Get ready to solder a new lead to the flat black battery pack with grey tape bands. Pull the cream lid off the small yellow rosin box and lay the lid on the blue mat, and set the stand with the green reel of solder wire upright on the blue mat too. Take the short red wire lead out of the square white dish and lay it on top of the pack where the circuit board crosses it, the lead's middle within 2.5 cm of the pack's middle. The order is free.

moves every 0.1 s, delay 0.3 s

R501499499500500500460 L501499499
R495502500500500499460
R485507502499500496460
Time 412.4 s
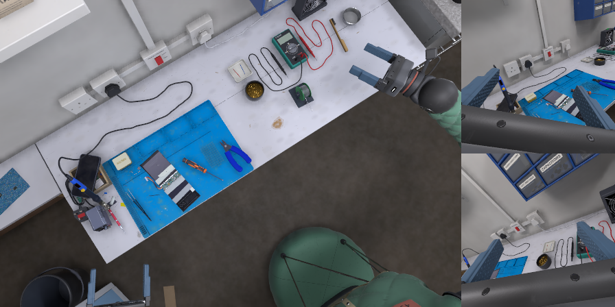C581 R584694347417512554554541574110e725762284 L432694210495507600590543501110e476779077

R473514504498501493460
R463521506498501491460e460505520
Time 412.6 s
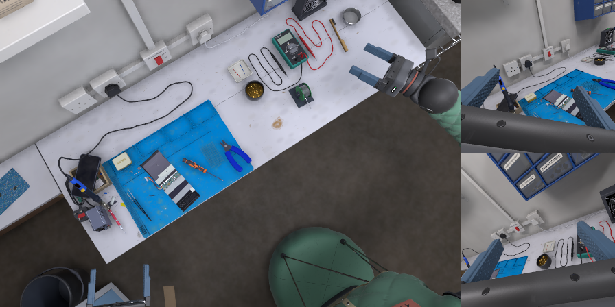C581 R583695347417512554554540574104e725762285 L432694210495507600590543501110e476779077

R457524506498501489462e454507521
R455524506498501488500e451504522 L501498499
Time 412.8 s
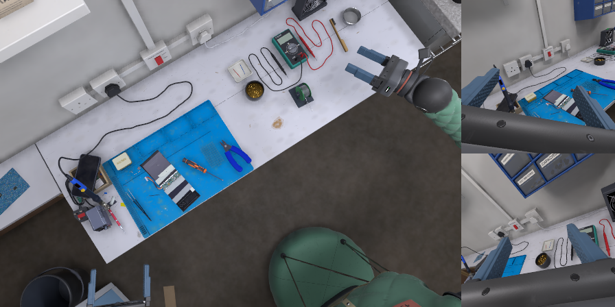C581 R578698348418517554556539573064e719762288 L432694210495507600590543501110e476779077

R455523505498502489500
R456524505497502489500
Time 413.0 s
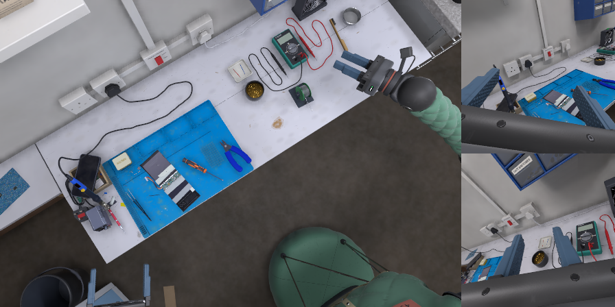C581 R568704350420525554560535572026e710764292 L432694210495507600590543501110e476779077

R457524506497501489500
R456525507497501488500e450499515
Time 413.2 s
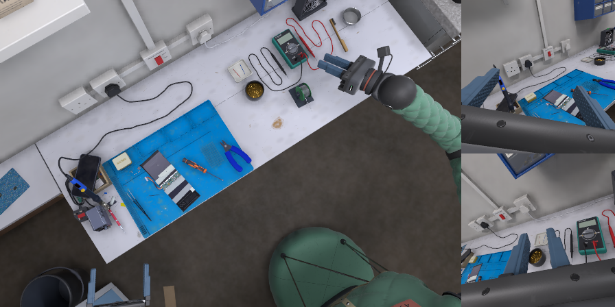C581 R558709352423532555564531571026e700764297 L432694210495507600590543501110e476779077

R456525506498501488500e448500512
R456524506498501489500
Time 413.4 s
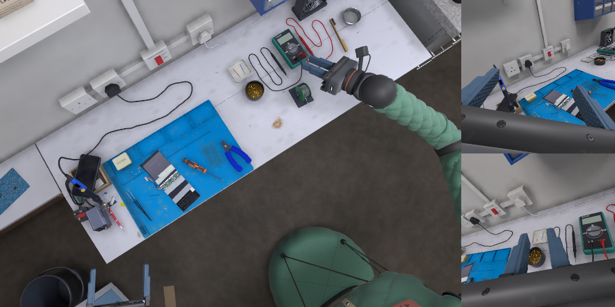C581 R548714353426540555567527570026e690763301 L432694210495507600590543501110e476779077

R457524506497502489500
R459524507497502489500
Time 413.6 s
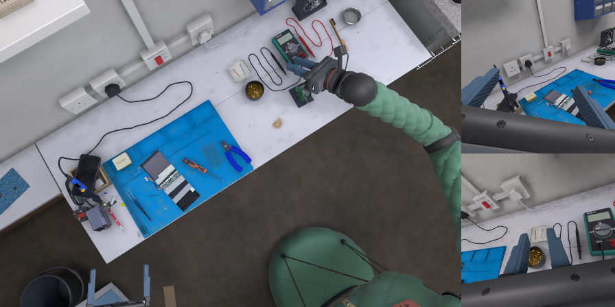C581 R538720354431547555569522569026e679763303 L432694210495507600590543502110e476779077

R460525508498501489500e452494506
R461527509498501488500e452494503
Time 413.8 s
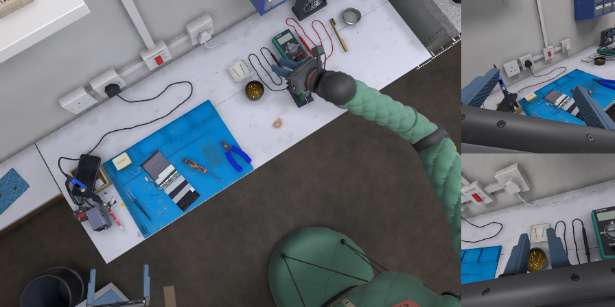C581 R528726356436554555572517567026e669762306 L432694210495507600590543501110e476779077

R464531510497501488500
R469532512497502489500
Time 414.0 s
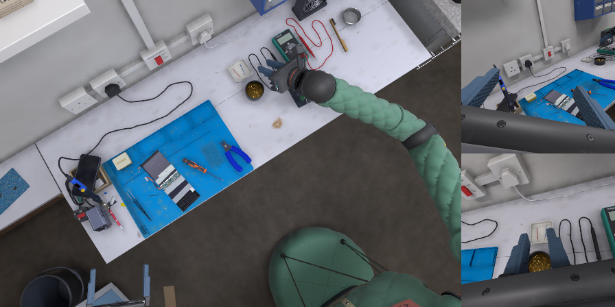C581 R519732358441560554574512566026e659761307 L432694210495507600590543501110e476779077

R478530511498501491500
R489523509499501493500
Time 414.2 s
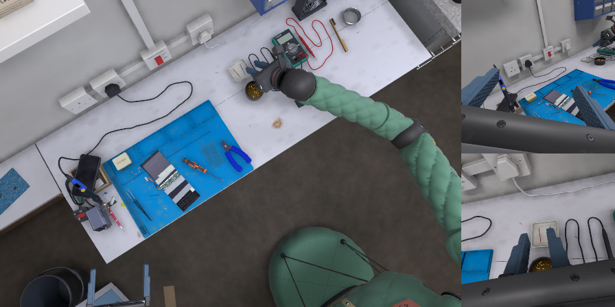C581 R511739360447566553575507566026e650759308 L432694210495507600590543501110e476779077

R497513506499501496500
R500504502
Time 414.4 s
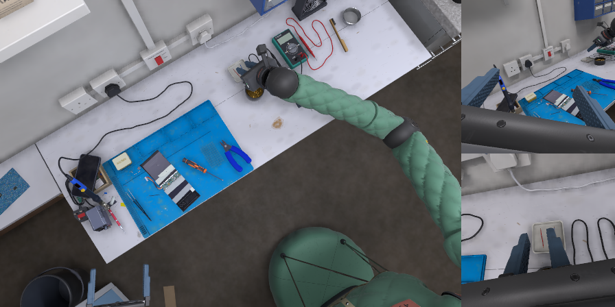C581 R505746363453571552576502565026e643757308 L432694210495507600590543501110e476779077

hold
hold
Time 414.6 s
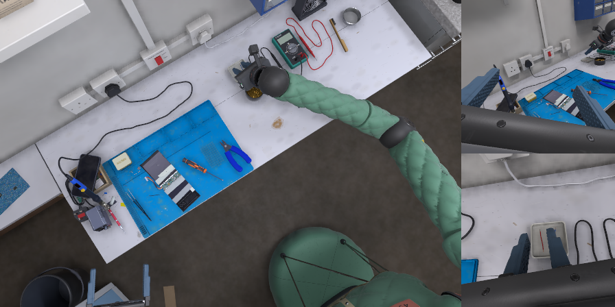C581 R504750364456573552577500564026e642757308 L432694210495507600590543501110e476779077

hold
hold
hold
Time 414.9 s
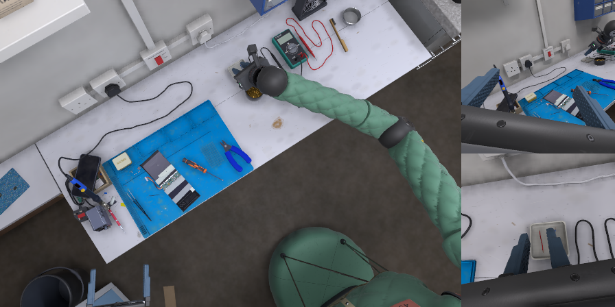C581 R504750364456573552577500564026e641757308 L432694210495507600590543501110e476779077

R503497500
hold
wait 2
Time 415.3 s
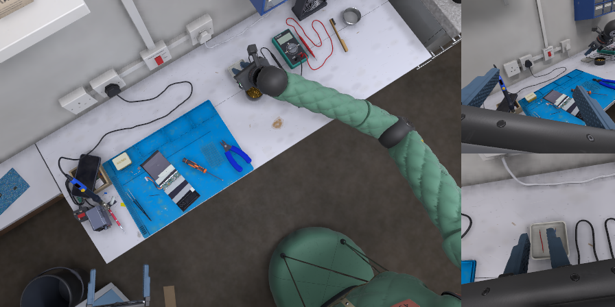C581 R504750364456573552577500564026e642757308 L432694210495507600590543501110e476779077

R498510503500499500488
R495520506e493509494
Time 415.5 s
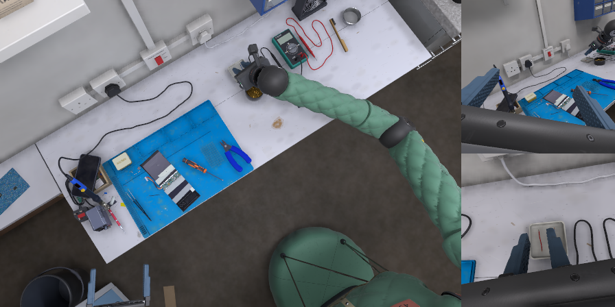C581 R504749365456573552577500564026e642757308 L432694210495507600590543501110e476779077

R496523505
R498518502
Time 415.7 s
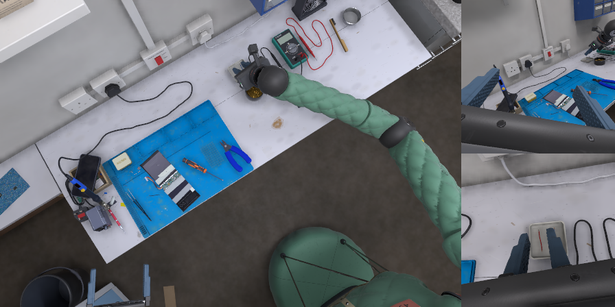C581 R504750365456573552577500564026e642757308 L432694210495507600590543501110e476779077

R501508501
R501502500
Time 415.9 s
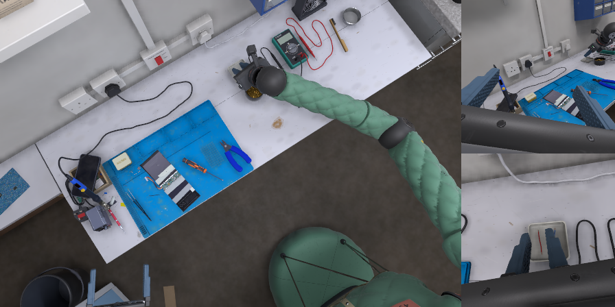C581 R503756366456573552576500565014e641760307 L432694210495507600590543501110e476779077

hold
hold
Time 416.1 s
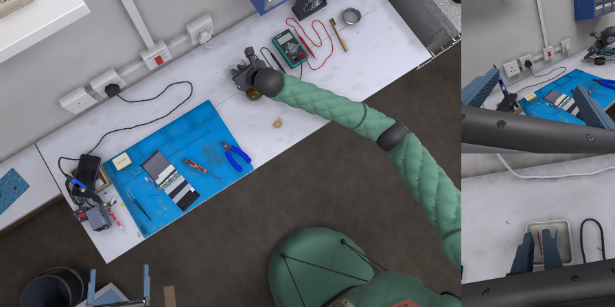C581 R502759367456573552576500565014e641760306 L432694210495507600590543501110e476779077

hold
hold
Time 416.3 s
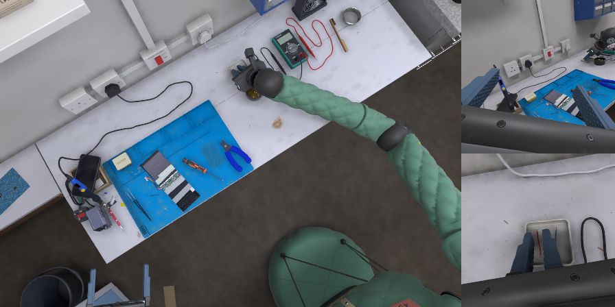C581 R502759367456573552576500565014e641760306 L432694210495507600590543501110e476779077

hold
R501498499
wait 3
R501499500
R501501500
R501502500
R501502500
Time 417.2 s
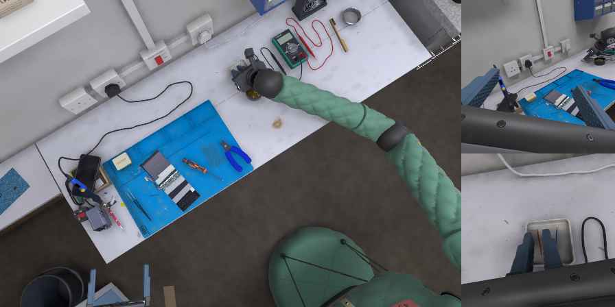C581 R502759366456573552576500565014e641760306 L432694210495507600590543501110e476779077

R501501500
R501501500
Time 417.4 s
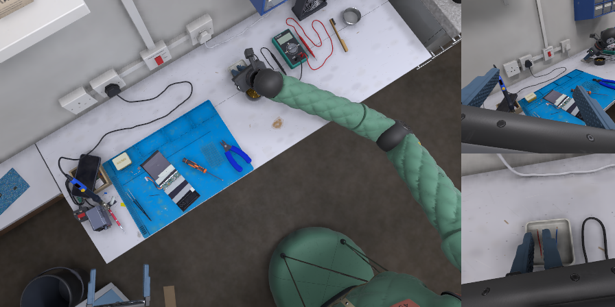C581 R502760367456573552576500565014e641761306 L432694210495507600590543501110e476779077

R501501500
hold
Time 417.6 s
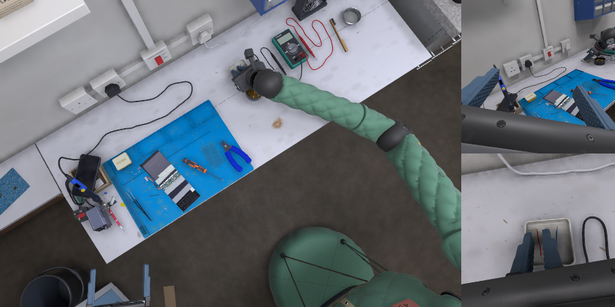C581 R502761367456573552576500565014e641761306 L432694210495507600590543501110e476779077

hold
hold
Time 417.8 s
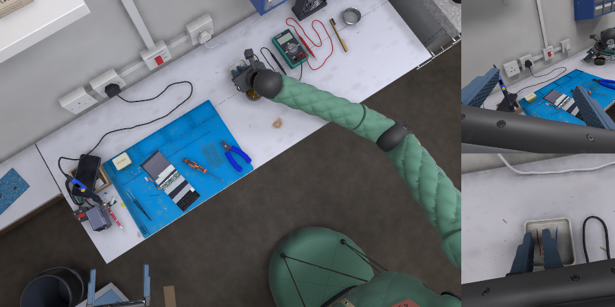C581 R502761367456573552576500565014e641761306 L432694210495507600590543501110e476779077

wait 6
R502498499500500500496
hold
R501498500
R501498500500500500497
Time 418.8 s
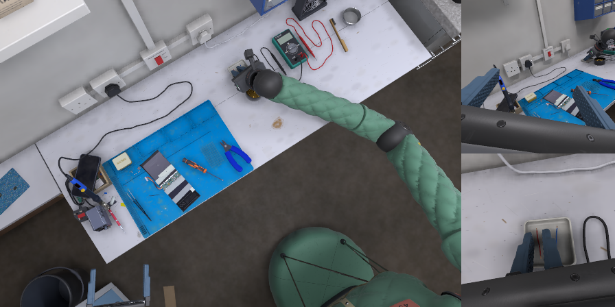C581 R502761367456573552576500565014e641761306 L432694210495507600590543501110e476779077

hold
R501498500500500501497
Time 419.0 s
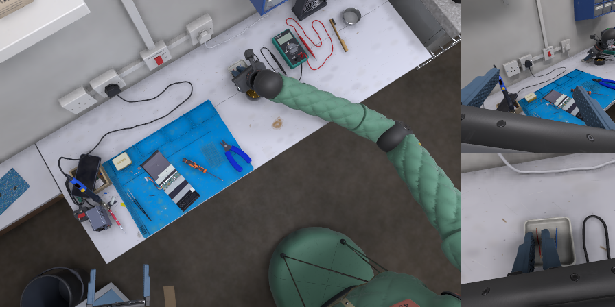C581 R502761367456573552576500565010e642761306 L432694210495507600590543501110e476779077

hold
hold
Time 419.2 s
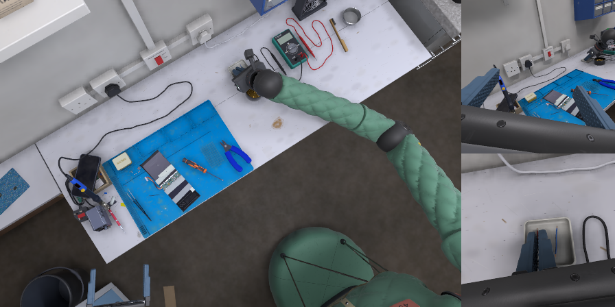C581 R502761367456573552576500565004e641761306 L432694210495507600590543501110e476779077

hold
R501495499
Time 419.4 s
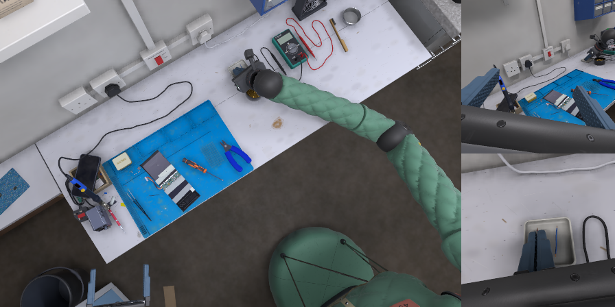C581 R502761367456573552576500565001e642761306 L432694210495507600590543501110e476779077

R501491499
R501485500
R501482500
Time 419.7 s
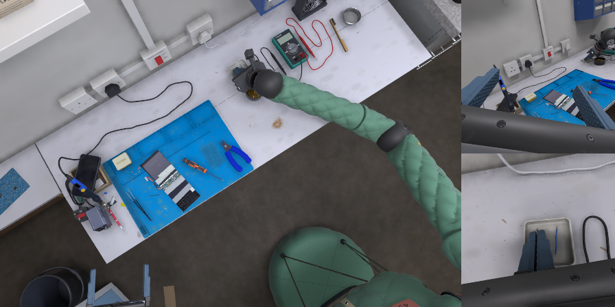C581 R502761367455573552576500565001e642761306 L432694210495507600590543501110e476779077

R501486500
hold
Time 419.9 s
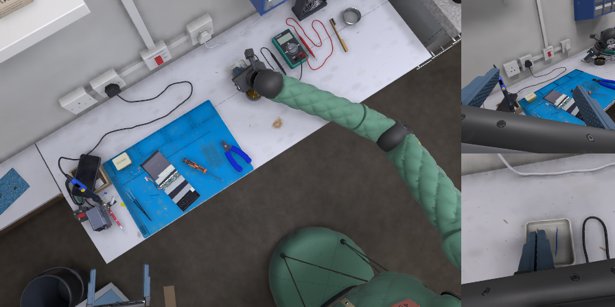C581 R502759367455573552576500565001e641760307 L432694210495507600590543501110e476779077

hold
hold
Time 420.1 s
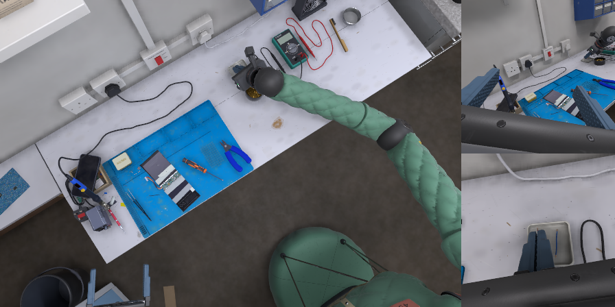C581 R502755367455573552576501565001e641758307 L432694210495507600590543501110e476779077

R496488491501498500500
R490477480501496501500
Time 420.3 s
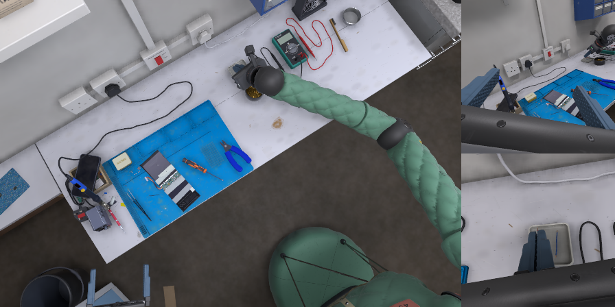C581 R502755367455573552576500565001e641758307 L432694210495507600590543501110e476779077

R483471468501494501500
R479475460501492501500e480498497
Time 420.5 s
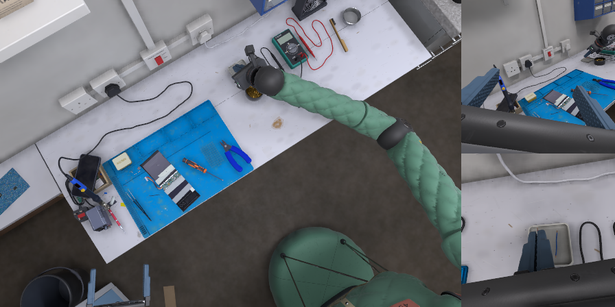C581 R501754366455573552575500566001e640758308 L432694210495507600590543501110e476779077

R474482454501491502500e478503493
R473493452500491502500e479506491
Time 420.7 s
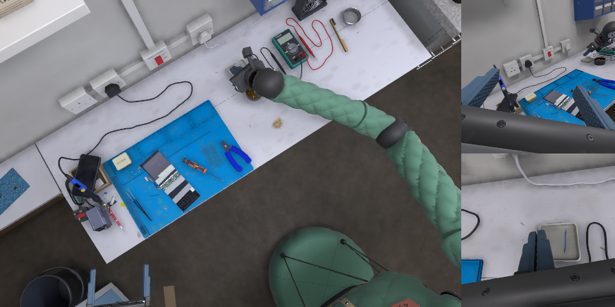C581 R498748359452572550573500569001e638756308 L432694210495507600590543501110e476779077

R472499450501491502500e479508490
R472501450501491502500e478508489
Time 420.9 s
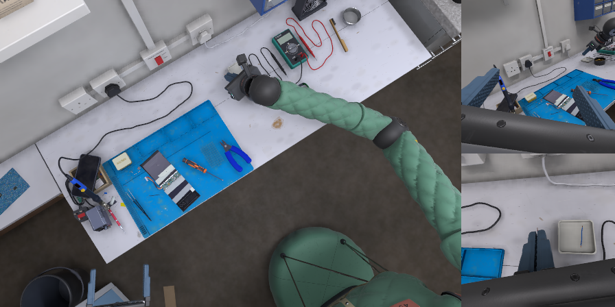C581 R492744349448571548568500573001e634757307 L432694210495507600590543501110e476779077

R473501449501492501500e477508488
R473501449501492501500e476507487
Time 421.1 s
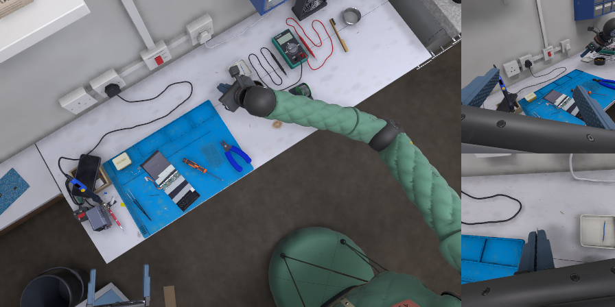C581 R486744339444570544563501578001e630758305 L432694210495507600590543501110e476779077

R472502449501491502500e476507487
R473501452500492502500e477506487
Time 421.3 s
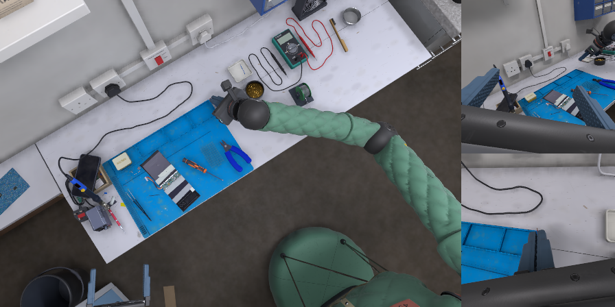C581 R480744328441569542558501581001e626760303 L432694210495507600590543501110e475779077

R473501450500492502500e475506486
R473500450501491502500e475505485
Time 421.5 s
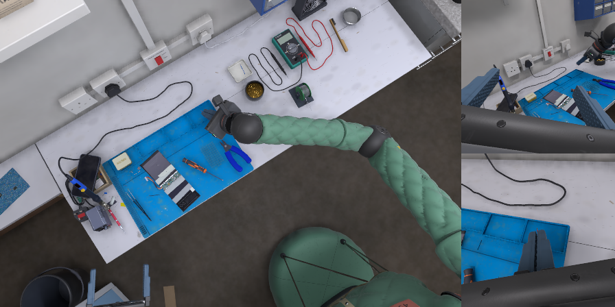C581 R473745317438568538553500585001e621761300 L432694210495507600590543501110e475779077

R473501450501491502500e474505484
R474500451501492502500e474503484
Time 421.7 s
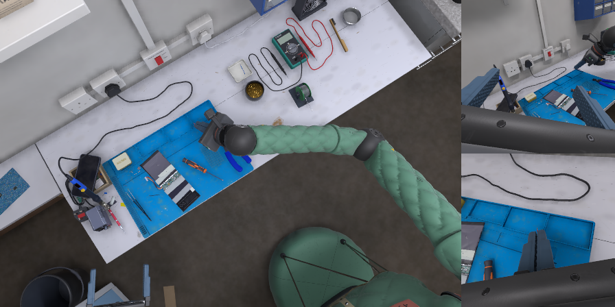C581 R467745307435567535548501588001e616763297 L432694210495507600590543501110e475779077

R473502449501492502500e473503483
R474503452501492502500e474503483
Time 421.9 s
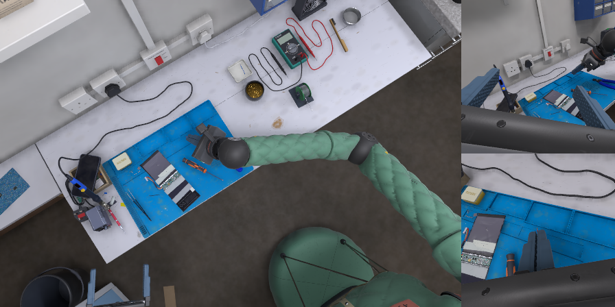C581 R461746296432566531542501591001e611764294 L432694210495507600590543501110e475779077

R477509456501493501500e478506482
R482515465500495501500e483508483
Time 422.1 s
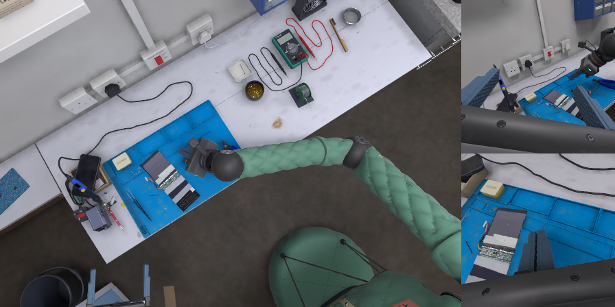C581 R455747285429565527537500593001e606764291 L432694210495507600590543501110e475779077

R488521475e490510485
R493523485e496511487
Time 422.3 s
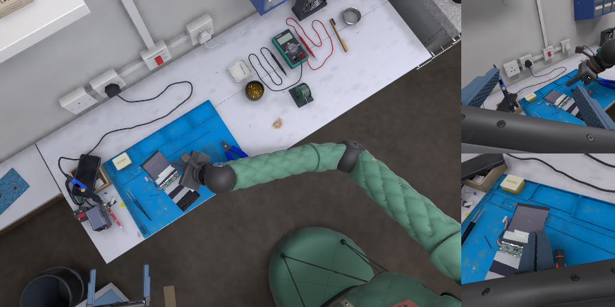C581 R449749275428565524531500595001e601765287 L432694210495507600590543501110e475779077

R497518493e499508491
R500511497e500505494
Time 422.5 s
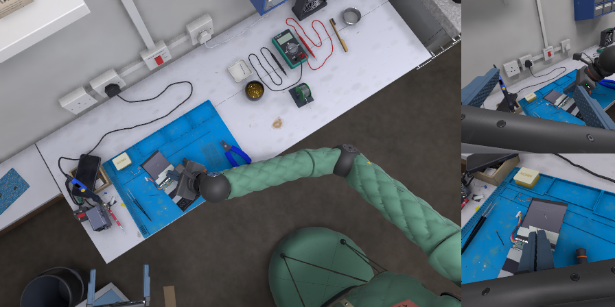C581 R446754269427564522529500596001e599768284 L432694210495507600590543501110e475779077

R501504499
hold
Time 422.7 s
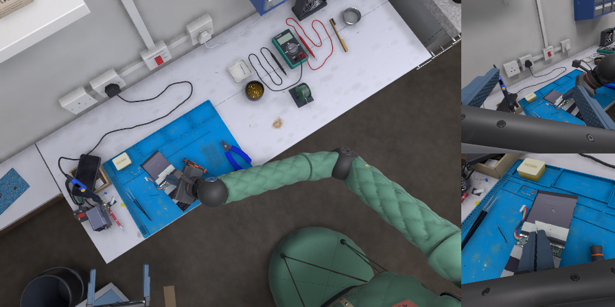C581 R445758268427564522529500596001e599770282 L432694210495507600590543501110e475779077

hold
hold
